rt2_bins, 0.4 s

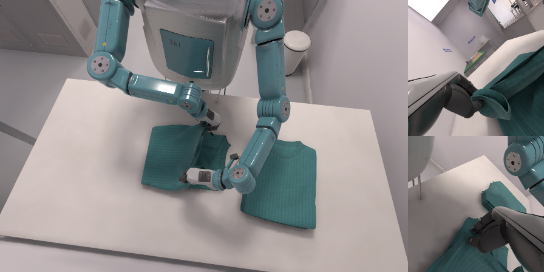R 319 132 123, 3 -26 -97, -11 96 -26, 0, tips 17 40 123, 22 55 125, 5 54 124. L 547 142 121, 7 -34 -94, -20 92 -35, 1, tips 16 -41 122, 21 -57 125, 4 -57 125. Base. Camera 672 225 860, -38 -11 -92, -29 96 1

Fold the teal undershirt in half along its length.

0 125 141 111 124 128 128 255 128 128 128 128 128 128 128 128 128 126 140 113 126 126 128 255 128 128 128 128 128 128 128 128 128 128 128 128
